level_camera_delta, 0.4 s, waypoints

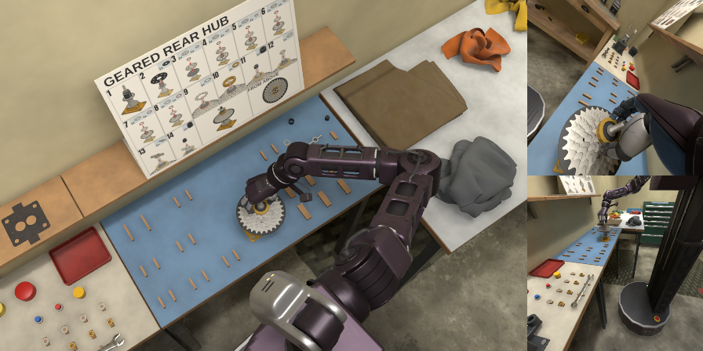R -15 1322 496, 1 100 0, -95 0 -32, 35, tips 11 16 104, 20 63 106, 5 63 105, -8 34 52, -18 33 47. Base. Camera 2256, -1 92 40, 100 1 0

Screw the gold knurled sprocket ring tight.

R500499499500525501485t506532489i498482496m500483495r500500497l500500498 B500500500
